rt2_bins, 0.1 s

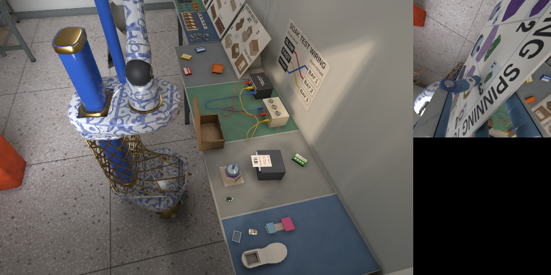R -156 512 1168, -2 0 -100, 98 19 -2, 0, tips 0 -12 145, 5 1 146, -4 1 146. Base. Camera 273 -845 1808, 6 60 -80, 100 -5 4

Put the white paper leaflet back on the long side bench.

0 148 131 128 129 127 128 190 128 128 128 128 128 128 128 128 128 128 128 128
